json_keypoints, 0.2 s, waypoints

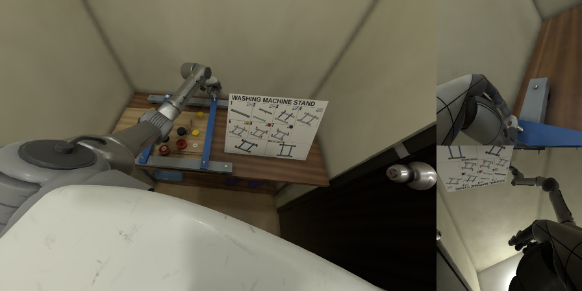R 80 -290 192, 44 -35 82, 52 85 9, 104, tips 9 -10 133, 25 112 135, 7 113 135, -11 113 131. L 792 330 90, 8 0 -100, -85 52 -7, 9, tips 17 -34 123, 18 -71 124, 7 -48 73, -11 -45 64. Base. Camera 115 27 719, 49 20 -85, 38 -93 0
{"right": {"points": [26.4, -248.0, 93.4, 47.9, -343.1, 186.8, 111.6, -237.6, 197.6], "thumb": [8.7, -10.1, 133.0], "index": [24.9, 112.4, 134.9], "middle": [6.5, 112.8, 135.3], "ring": [-11.4, 113.2, 131.3]}, "left": {"points": [782.8, 330.0, 209.3, 780.0, 337.1, 88.7, 804.6, 322.2, 90.6], "thumb": [17.0, -34.4, 122.7], "index": [17.7, -70.7, 124.2], "middle": [6.8, -47.9, 72.5], "ring": [-10.7, -45.0, 64.3]}, "base": [0.0, 0.0, 0.000]}

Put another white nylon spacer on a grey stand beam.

{"right": {"points": [27.3, -247.5, 93.3, 48.7, -342.6, 186.8, 112.4, -237.1, 197.6], "thumb": [8.8, -9.9, 133.1], "index": [24.9, 112.2, 134.9], "middle": [6.5, 112.7, 135.4], "ring": [-11.4, 113.0, 131.4]}, "left": {"points": [785.3, 328.9, 191.7, 783.8, 333.4, 71.3, 800.9, 323.1, 72.4], "thumb": [17.0, -39.8, 120.5], "index": [18.9, -65.4, 121.8], "middle": [6.8, -47.9, 71.9], "ring": [-10.8, -44.9, 64.0]}, "base": [0.3, -0.2, 0.000]}
